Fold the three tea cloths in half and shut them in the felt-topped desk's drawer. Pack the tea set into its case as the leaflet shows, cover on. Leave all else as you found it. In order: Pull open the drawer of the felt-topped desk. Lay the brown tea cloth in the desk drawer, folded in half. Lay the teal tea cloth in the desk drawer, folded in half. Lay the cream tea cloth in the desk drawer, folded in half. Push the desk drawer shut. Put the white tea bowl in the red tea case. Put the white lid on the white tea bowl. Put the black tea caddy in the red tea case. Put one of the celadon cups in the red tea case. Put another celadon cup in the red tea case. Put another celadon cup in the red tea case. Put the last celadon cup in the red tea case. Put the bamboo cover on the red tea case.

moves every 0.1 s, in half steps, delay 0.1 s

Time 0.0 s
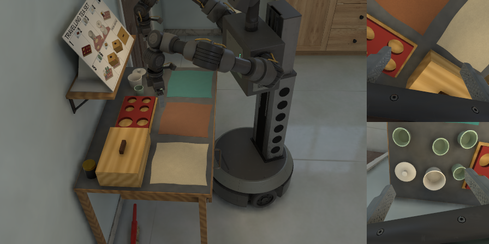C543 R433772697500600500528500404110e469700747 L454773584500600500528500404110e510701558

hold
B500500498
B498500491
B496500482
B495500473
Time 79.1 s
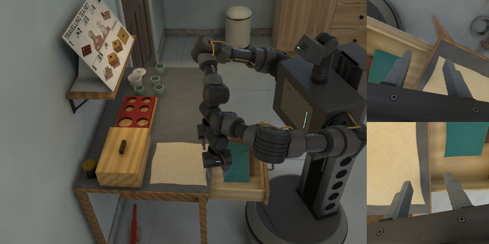C543 R510806540500600500600500506050e510717599 L512806501500600499400500494051e550717457

R501500497 L501500497 B502500451
B502500457
B502500464
B501500472
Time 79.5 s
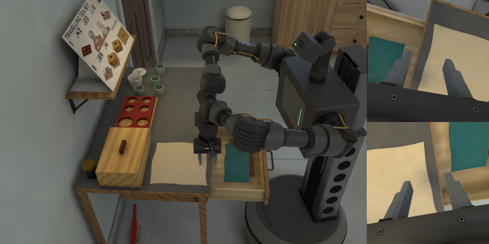C543 R508806556500600500600500493050e516717614 L505806516500600499400500507051e537717468

B501500479
R501500497 B501500486
L501500497 B500500494
hold
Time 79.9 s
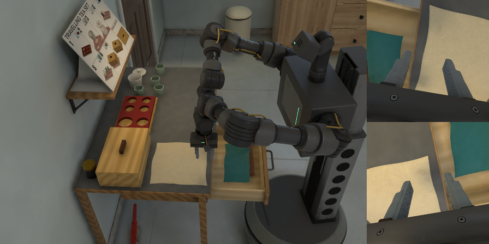C543 R508806561500600500599500489050e518717619 L503806522500600499401500511051e533717472

hold
hold
hold
R491504500 L491504500
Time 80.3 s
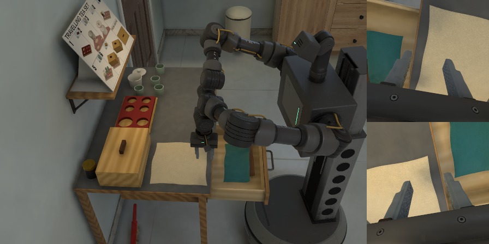C543 R508806561500600500599500489050e518717618 L503806521500600499401500511051e533717472

R479510497 L480510496
R462518494500498500500 L463518493500498500500
R446526490 L448524489
R430532487500496500500 L432532488500496500500
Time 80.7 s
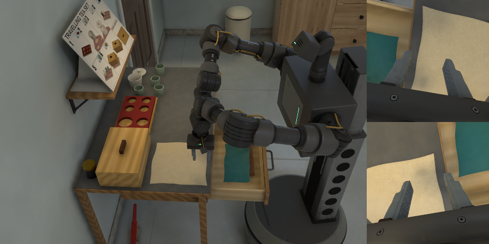C543 R501809560501600500599499489050e517720616 L497809520500600499401501510051e532720474

R419536488 L425536487
R417540489501496502500 L422540486501496502500
R421540489 L425540487
R433542490499498503500 L437542488501498502500
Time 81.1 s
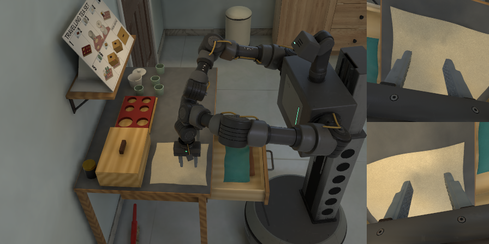C543 R487816558501600500600499492050e516725610 L484816518501600500400501508051e529726479

R445544491 L449544491
R462546496 L464546495
R477544498 L478544500
R489538501500498500500e498520487 L489538501
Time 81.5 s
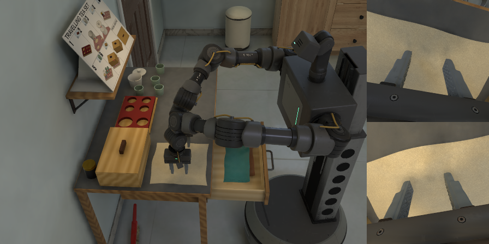C543 R477825556500600500600500492050e515733602 L475825516501600500400501508051e526734486

R494530501 L494530501
R498522501 L497522499
R500514500 L497514499
R500510500 L500508500
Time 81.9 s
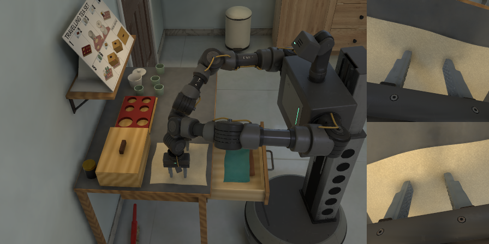C543 R476831557501600500600499493050e514737600 L473831516500600500400500508050e525740488

L501504502
hold
hold
R500506500500500500497 L500506500500498500497
hold
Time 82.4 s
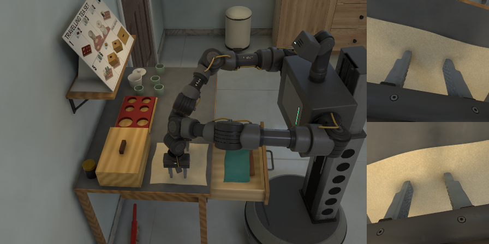C543 R476831557500600500600500493050e514737600 L473831516500600500400500507051e525740488

R500506500500500500497
L498506501500500500497
R500506500500500500497
L498506501500500500497
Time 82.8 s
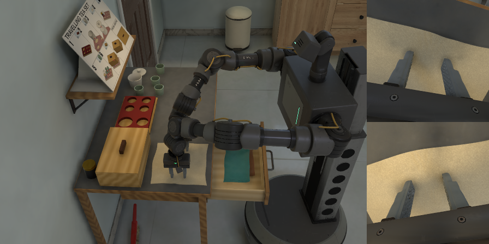C543 R476831557500600500600500493043e514738600 L474831516500600500400500507045e525740488

R498506501500500500497
L500506500500500500497
R497506499500500500497
L498506501500500500497
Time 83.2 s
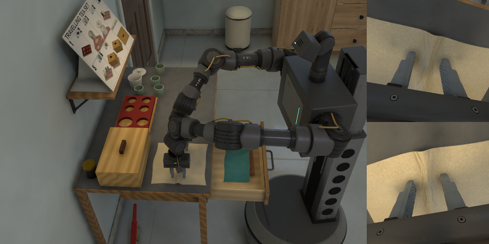C543 R476831557500600500600500493037e514737600 L474831516500600500400500507040e525740488

R498506501500500500497
L498506501500500500497
R498506501500500500497
L500506500500500500497
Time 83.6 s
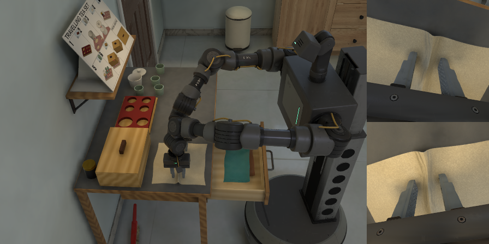C543 R476831557500600500600500493032e514738601 L474831517500600500400500507035e525740488

R500506500500500500497
L498506501502500499497
R498506501500500500497
L498506501500500500497
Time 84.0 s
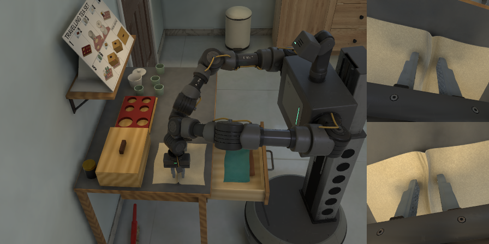C543 R476831557500600500600500493027e514737601 L474831517500600500400500507029e525740488

R497506499500502500497
L500504500500500500497
R500506500500500500497
L499506498500500500497
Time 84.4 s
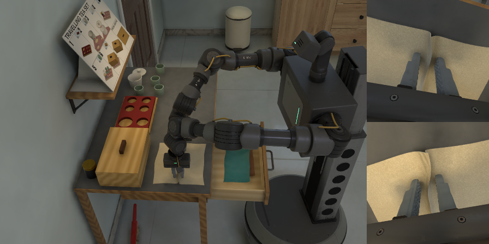C543 R476831557500600500600500493022e514738601 L474831517500600500400500507024e525740488

R500506500500500500497
L497506499500500500497
R498506501502500499497
L498506501500500500497
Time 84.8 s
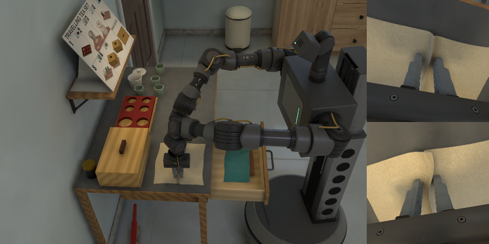C543 R476831557500600500600500493017e514738600 L474831517500600500400500507019e525740488

R498506501500500500497
L500506500500500500497
R498506501500500500497
L497506499500500500497
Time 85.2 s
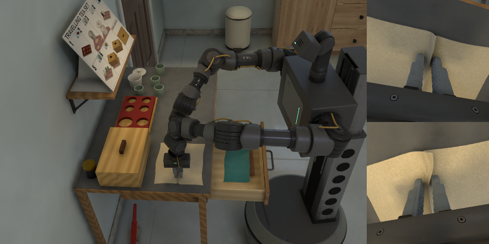C543 R476831557500600500600500493012e514738601 L474831517499600500400499507014e525740488

R499506498500500500497
L497506499499500498497
R498506501500500500497
L500506500500500500497
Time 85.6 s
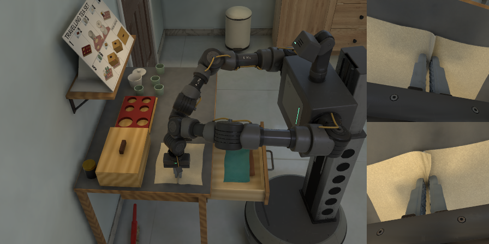C543 R476831556500600500600500493003e514738601 L473831517500600500400500507007e525740488

hold
hold
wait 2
R498500501 L500500500
R498494501 L500494500
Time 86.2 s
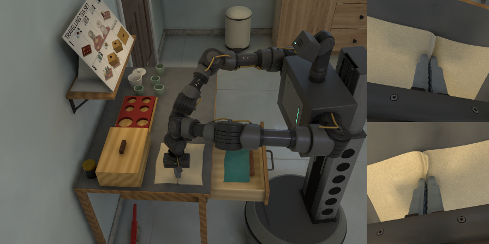C543 R476831557500600500600500493002e514738601 L473831517499600500400499507002e525740488

R500484500 L500484500
R502472499 L502472499e504472500
R502462499 L502462499e505468502
R500456500 L500456500
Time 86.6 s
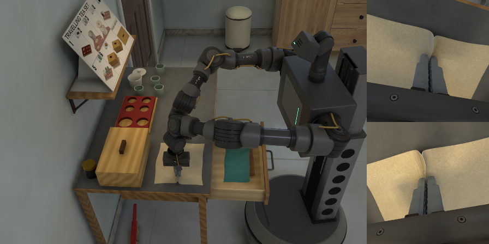C543 R476826556500600500600500493002e515734601 L473826516500600500400500507002e526736488

R500454500 L500456500
R500456500 L500454500
R500456500 L502454499
R500456500 L501454502
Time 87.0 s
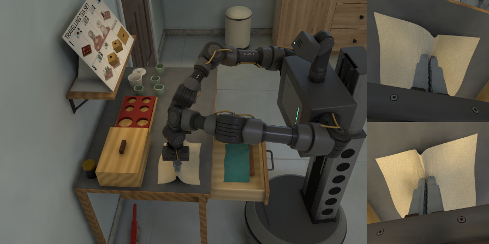C543 R476817556500600500600500493002e516729601 L473817517500600500400500507002e527730488

R500454500 L500456500
R504456500 L503456501
R510458502 L510458502
R518460505 L517460503
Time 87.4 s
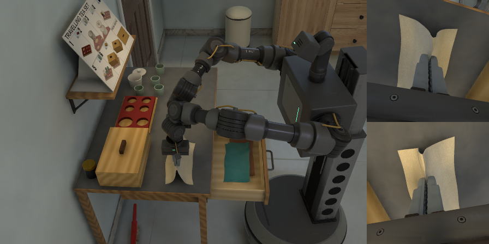C543 R477808556500600500600500493002e517723602 L474808517500600500400500507002e529724488

R530462508 L529462506
R539466508 L537466509
R545470510e508468531 L546470509
R548474512e509468533 L549474510
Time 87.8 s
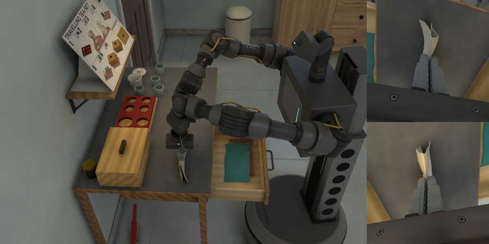C543 R484801558499600500600501493002e519717608 L481801518500600500400500507002e531718483

R553480512e510466535 L553480512e516466474
R555486513e511468532 L553486514e517464481
R556494515e509476533 L554494516e515472481
R557500517501502497500e505486533 L557500517501502497500
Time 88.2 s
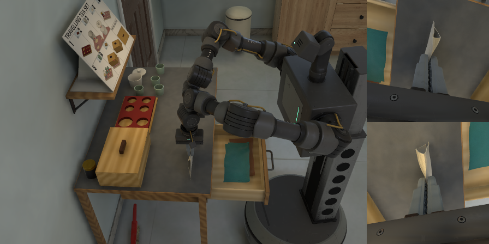C543 R494799561499600500600501493002e521711614 L491798521499600500400499507002e534712478

R557502517e503492534 L557504517
R557504517 L554504516
R557506517 L555504518500502500500
R557504517 L557502517
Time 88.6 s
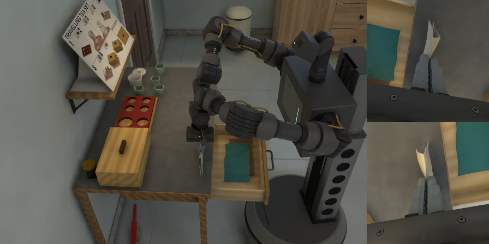C543 R504799564500600500600500492002e521710619 L501799524500600500400500508002e535711475

R557504517 L557504517
R557504517500502500500 L554506516
R552504515 L550504516
R545504514 L544504512
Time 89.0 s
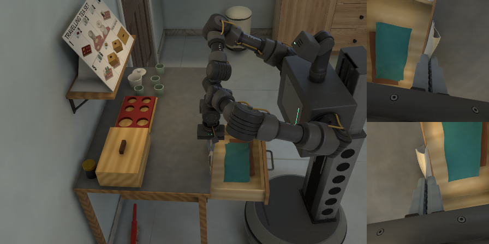C543 R516800567499600500600501491002e522710625 L513800527500600500400500508002e536711473

R533502509 L532502511
R520502506e503494505 L520502506
R510502502
R504500503 L503500501
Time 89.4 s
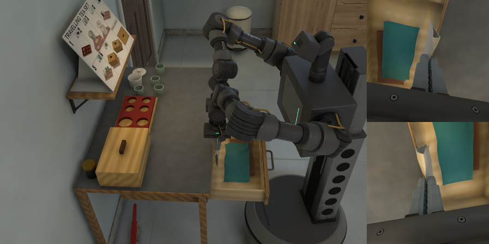C543 R521801569500600500600500491002e522709626 L518800529500600500400500509002e536711473

hold
hold
R500500500
hold
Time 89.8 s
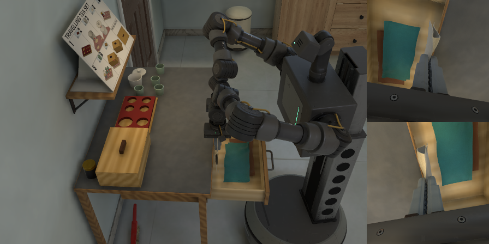C543 R521800569500600500600500491002e522709626 L518800529500600500400500509002e536711473

hold
hold
hold
hold
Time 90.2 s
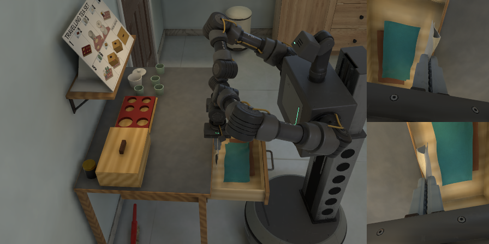C543 R521800569500600500600500491002e522709626 L518800529500600500400500509002e536711473

hold
R500506500 L502506499
R500512500 L502512499
R500524500 L500524500500502500500
R500532500 L500534500
R500542500 L501544502e489522505
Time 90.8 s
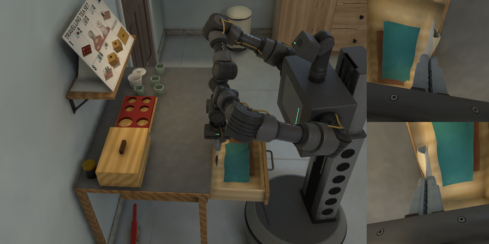C543 R521803569500600500600500491002e521711626 L518803529500600500400500509002e535713473

R500548500 L501548502
R502552499 L500550500
R502552499 L500550500
R502552499 L500552500
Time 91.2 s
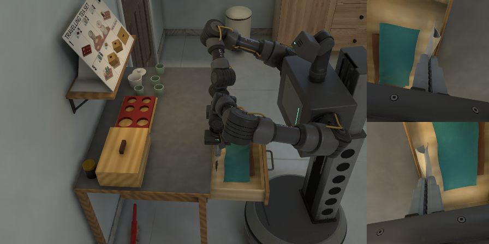C543 R521812569500600500600500491002e518717624 L518812529500600500400500509002e532718475

R500552500e486534494 L500552500
R500550500e488532493 L502550499
R500548500e488530494 L502548499
R504544500 L503544501
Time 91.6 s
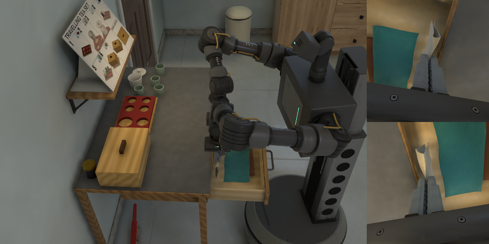C543 R521824569500600500600500491002e515726622 L518823529500600500400500509002e529727476

R504538500 L504538500
R509532500 L509532500
R513526498 L511526499
R517522498 L517524498
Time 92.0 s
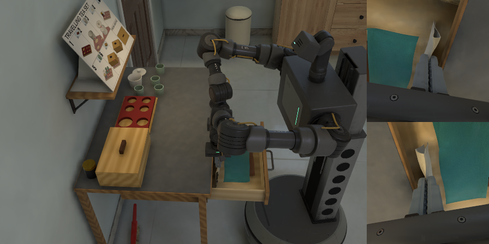C543 R523831569500600500600500491002e513732620 L519831529500600500400500509002e527733476

R519520498 L521522497
R523520498 L525520497
R528518498 L525516497
R528518498 L528518498
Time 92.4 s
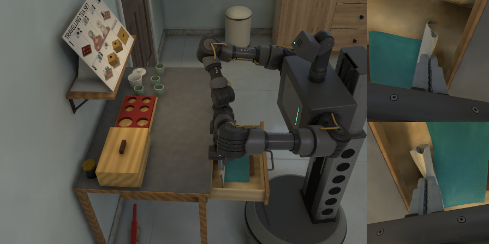C543 R527835568500600500600500491002e513735618 L523835529500600500400500509002e527736476

R528518498499500498500 L528518498
R526520499 L528520498
R526520499 L525520497e498510505
R526520499 L525522497
